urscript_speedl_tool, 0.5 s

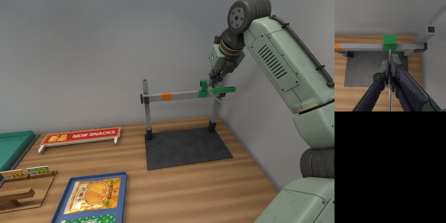R 167 224 543, -9 87 48, 98 0 18, 2. Base. Head 9 33. Camera 1349, 0 55 84, 100 0 0

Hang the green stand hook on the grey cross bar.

speedl(in_tool([-0.016, -0.008, 0.022, -0.02, 0.05, 0.02]), a=5)
rq_move(255)
set_base([0.000, 0.000, 0.000])
set_head([0.00, 0.00])
